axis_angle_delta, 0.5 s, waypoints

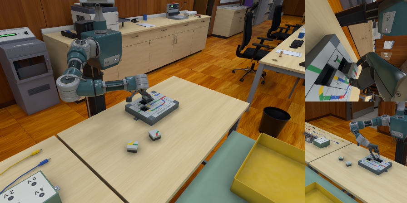R 426 -11 940, 16 63 -76, -97 25 0, 27, tips 15 18 124, 15 75 125, 6 45 63, -10 43 56, -22 42 51. Base. Camera 1042 -793 1515, -50 69 -53, 79 61 4

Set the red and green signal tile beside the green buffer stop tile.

position: -1.5 -1.2 -0.7; rotation: -0.04 0.01 1.00 10.8; gripper: 1.2; thumb: 0.1 1.9 -0.4; index: 0.2 -1.9 -0.4; middle: 0.0 0.0 0.0; ring: 0.0 0.0 0.0; little: 0.0 0.0 0.0
base: 0.0 0.0 0.0
